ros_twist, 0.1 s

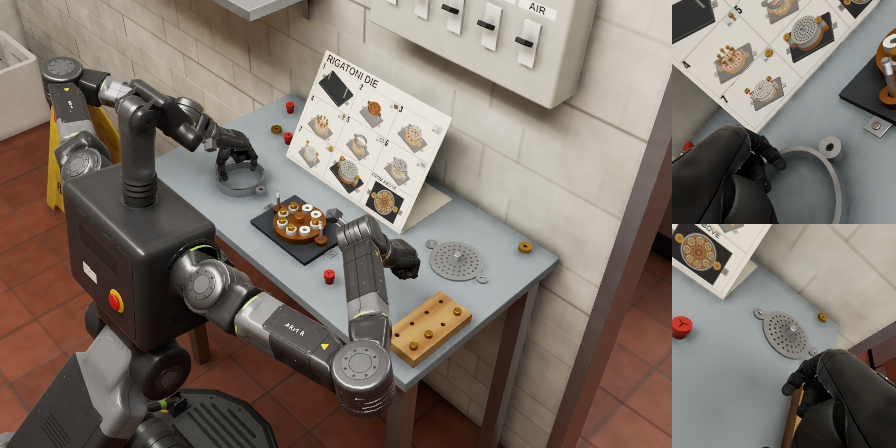R 413 -318 86, 1 1 -100, 100 -7 1, 37, tips 15 11 124, 15 82 125, 6 43 74, -10 41 66, -21 39 60. L 432 233 47, 3 -1 -100, -97 25 -3, 40, tips 15 -9 125, 16 -84 126, 7 -44 74, -10 -40 66, -21 -39 59. Base. Camera -430 -1054 1245, 51 54 -67, 73 -68 0

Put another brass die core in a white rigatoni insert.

right_twist: {linear: {x: -0.026, y: -0.228, z: -0.001}, angular: {x: 0.00, y: 0.02, z: -0.17}}
right_gripper: {position: 0.036}
right_thumb: {thumb_x: 0.000, thumb_y: 0.000, thumb_z: 0.000}
right_index: {index_x: 0.000, index_y: 0.000, index_z: 0.000}
right_middle: {middle_x: 0.000, middle_y: 0.000, middle_z: 0.000}
right_ring: {ring_x: 0.000, ring_y: 0.000, ring_z: 0.000}
right_little: {little_x: 0.000, little_y: 0.000, little_z: 0.000}
left_twist: {linear: {x: 0.000, y: 0.000, z: 0.000}, angular: {x: 0.00, y: 0.00, z: 0.00}}
left_gripper: {position: 0.040}
left_thumb: {thumb_x: 0.000, thumb_y: 0.000, thumb_z: 0.000}
left_index: {index_x: 0.000, index_y: 0.000, index_z: 0.000}
left_middle: {middle_x: 0.000, middle_y: 0.000, middle_z: 0.000}
left_ring: {ring_x: 0.000, ring_y: 0.000, ring_z: 0.000}
left_little: {little_x: 0.000, little_y: 0.000, little_z: 0.000}
cmd_vel: {linear: {x: 0.000, y: 0.000}, angular: {z: 0.00}}
